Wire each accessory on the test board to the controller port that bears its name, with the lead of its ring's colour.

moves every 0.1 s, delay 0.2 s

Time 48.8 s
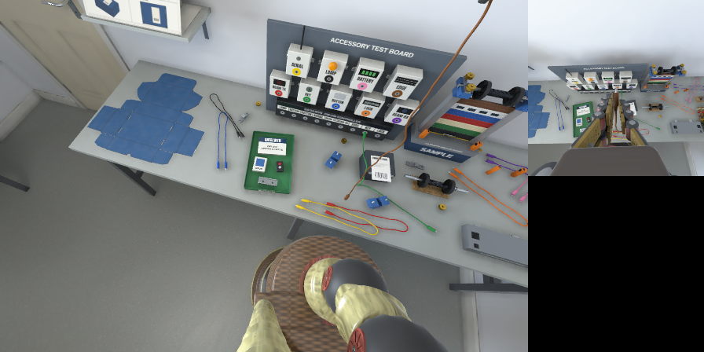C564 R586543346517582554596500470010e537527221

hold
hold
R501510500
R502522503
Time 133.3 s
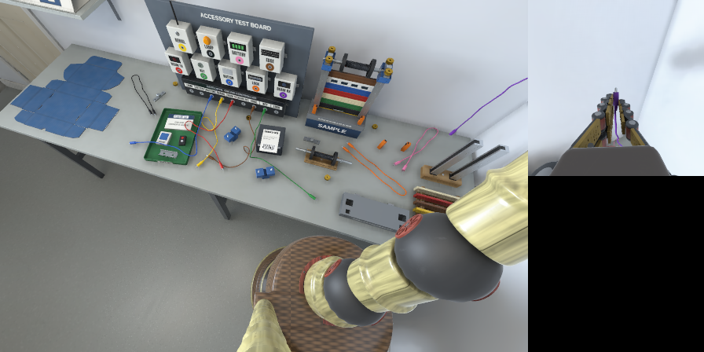C565 R690535389551555566579500439010e582535278

R434499485496493503500
R434500484496492503500
R434499484496492503500
R433499484496492503500
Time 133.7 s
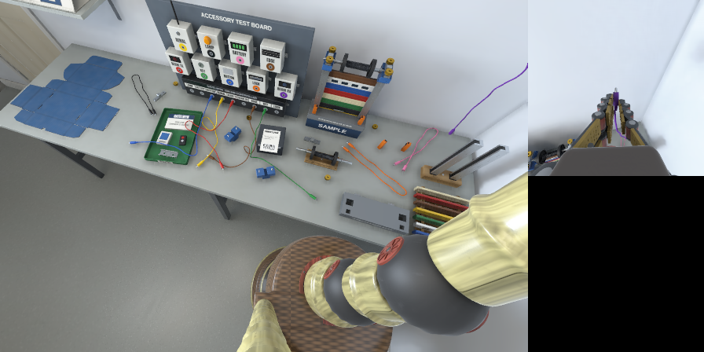C565 R664535384544559568584500446010e566528265

R433499484495493503500
R433499484495493503500
R434499485496492503500
R434499485496492502500
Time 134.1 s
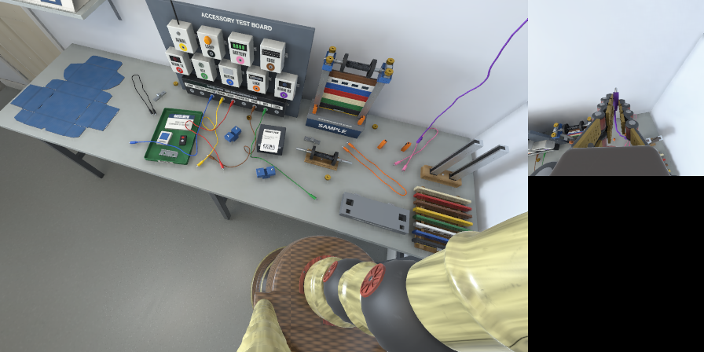C565 R640535379536563569589500454010e552525252

R434499484496492502500
R434499484495492502500
R434499484495492503500
R435499485496492502500
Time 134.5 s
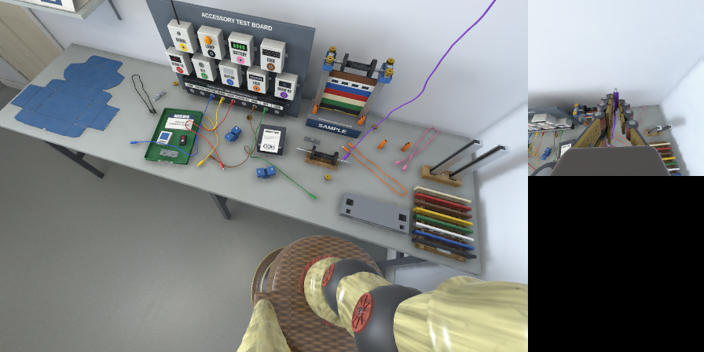C565 R610536373527568568593499464010e544525240

R435499485496492502500
R435498484495492502500
R435498484495493502500
R435499485496493502500
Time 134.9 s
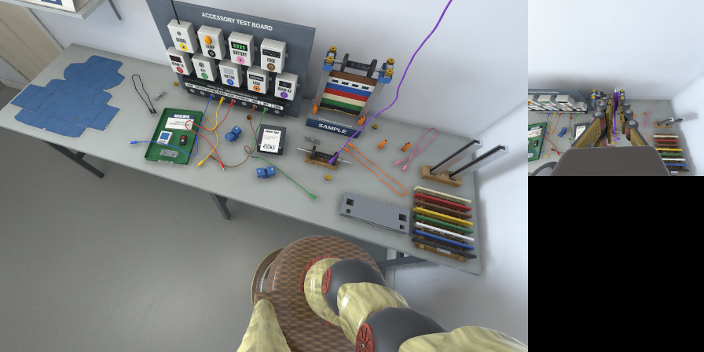C564 R582536367519572566597499474010e542526228

R435499485496492502500
R436498484495492502500
R436498484495492502500
R435499485496492502500
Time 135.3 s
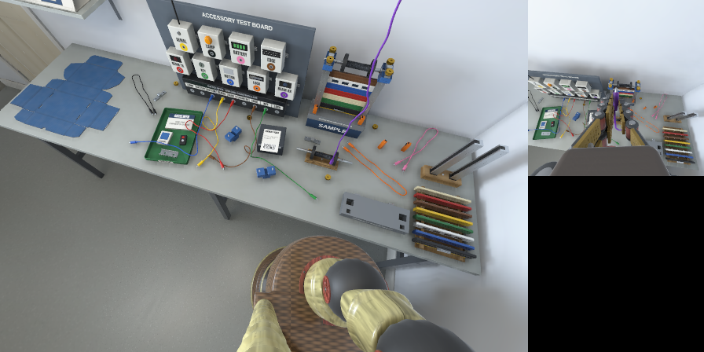C564 R555536361511576564599499484010e548527222

R436499485496492502500
R443498486496493501500
R452498488496494501500
R465499491497496501500
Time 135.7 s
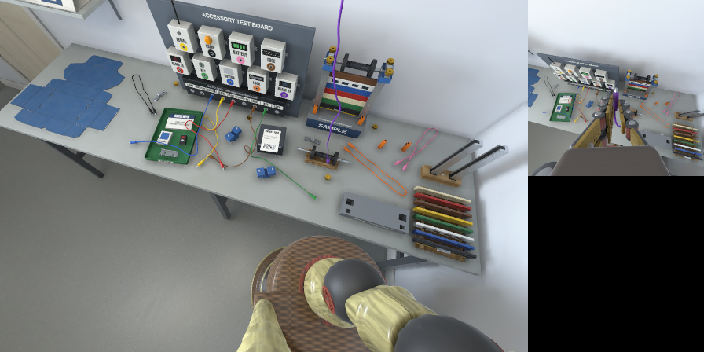C564 R531537356505579561600499493010e554527225

R477498494498497501500
R489497496
hold
hold
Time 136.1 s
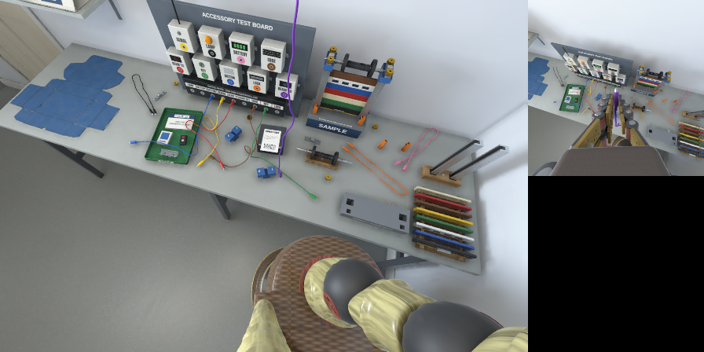C564 R512537352501582557600499500010e556526230

hold
hold
hold
R502499499
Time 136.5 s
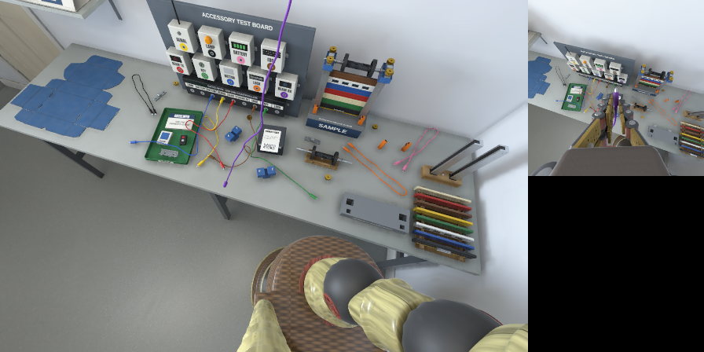C564 R511537351500583557600500501010e556526230

R504499499
hold
hold
R501498499
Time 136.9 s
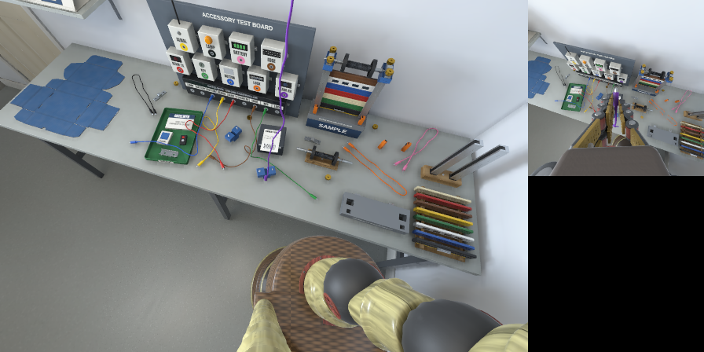C564 R511537352500583556600500501010e556526230

R501498499
R501499499
R501507500
R500518502
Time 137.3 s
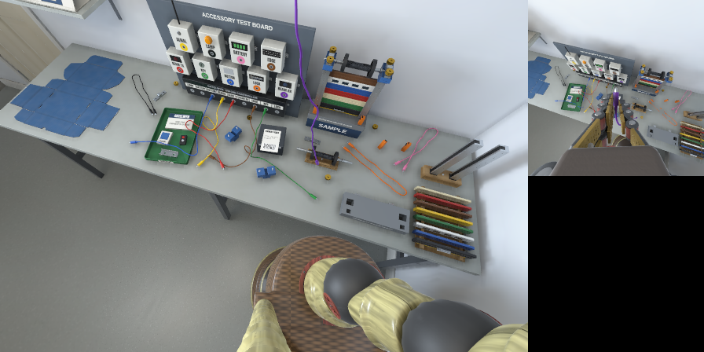C564 R511537352500583556600500501010e556526230

R499533504
R497545506
R493556508
R489561509
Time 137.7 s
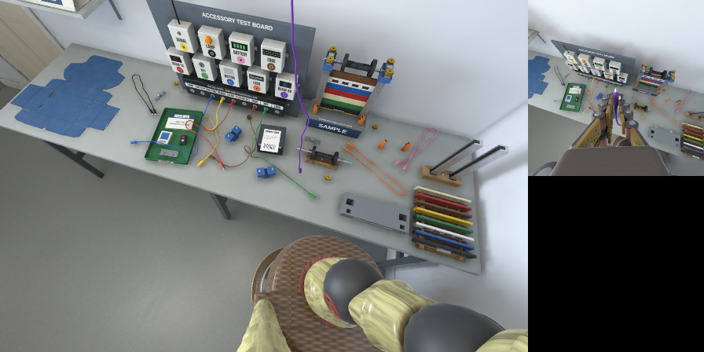C564 R511544353500583556600500501010e557526229

R478560509498501500500
R466554510497502501500
R454547510496503501500
R448541511495504501500
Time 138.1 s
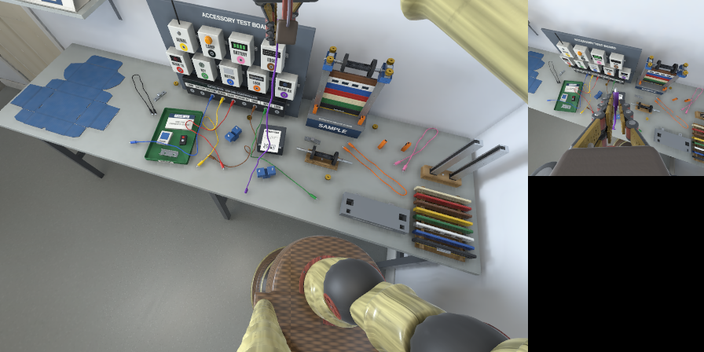C564 R505569358500583556600500500010e557528230

R449540513495504500500
R454542517495503501500
R463547523495503502500
R472550528495504502500
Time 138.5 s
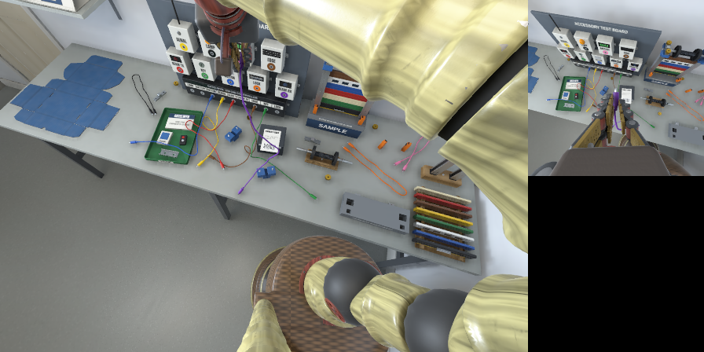C564 R485588363504587550600499494010e547527246

R482553533495504501500
R489553537495504501500
R495553539495504502500
R498554540496504502500
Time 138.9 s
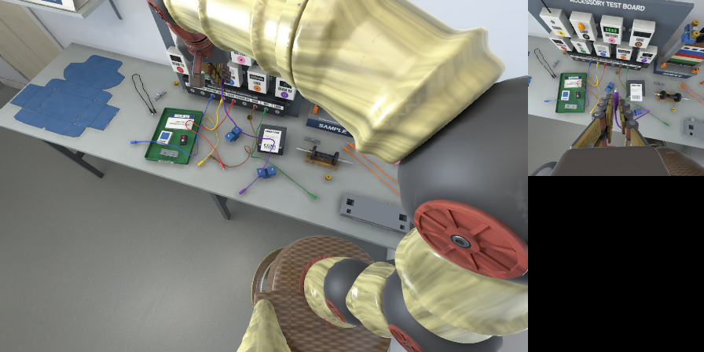C565 R472610374506590542599499489010e533530264

R500554539496504501500
R500554538496504501500
R499555537496503502500
R499556537497503502500
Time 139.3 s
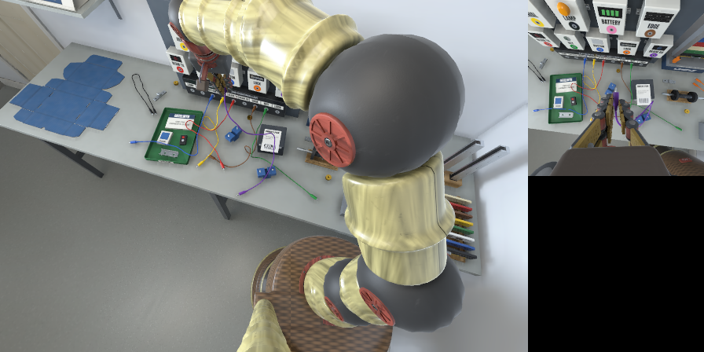C565 R470633391507594534598499483010e522538283

R498556536497504502500
R498557534496504502500
R498557533496504502500
R498556533497503502500
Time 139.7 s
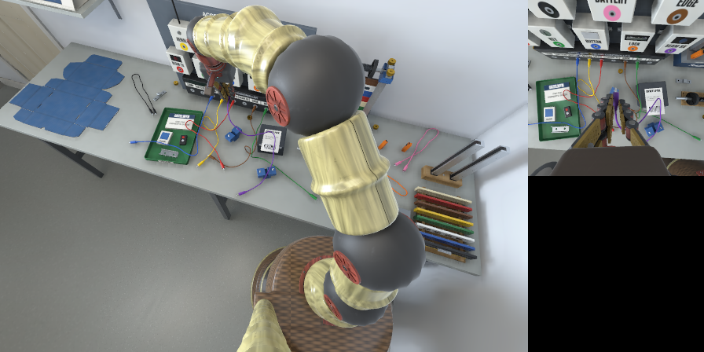C565 R469657406507596528597500477010e514552302

R499552532497503502500
R501548531498502501500
R504542530499502501500
R506538528
